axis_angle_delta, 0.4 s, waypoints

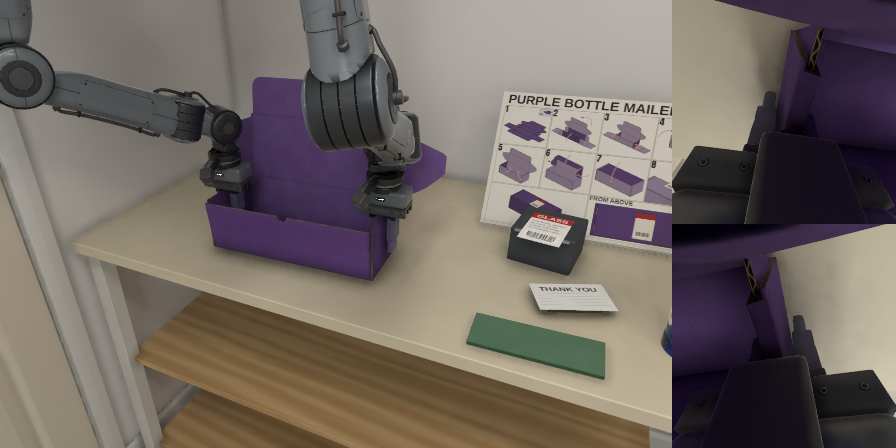R 313 -233 45, 0 0 -100, 6 -100 0, 21. L 292 121 45, 0 0 -100, 5 -100 0, 20. Base. Camera -510 -564 567, 78 41 -47, 45 -89 -3

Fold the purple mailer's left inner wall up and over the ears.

right position: -2.0 0.0 7.2; rotation: 0.74 0.44 0.51 0.1; gripper: 6.0
left position: -2.1 -0.1 7.1; rotation: 0.98 0.20 0.03 0.3; gripper: 6.0
base: 0.0 0.0 0.0
